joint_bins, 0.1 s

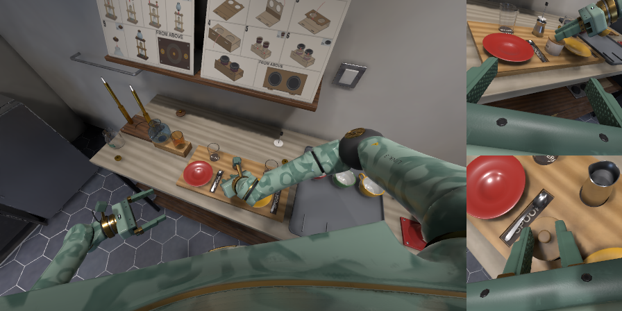R joints 58 22 -118 93 16 -61 -64, 416 -51 79, 61 26 -75, 38 -92 0, 28. L joints -8 31 -11 77 143 -72 93, 344 216 119, 41 -89 -19, -89 -43 12, 110. Torso joints 548. Base. Camera 89 -12 725, 56 -10 -82, -17 -98 0

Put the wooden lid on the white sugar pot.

129 130 128 132 130 126 128 65 128 128 128 128 128 128 128 255 128 128 128 128
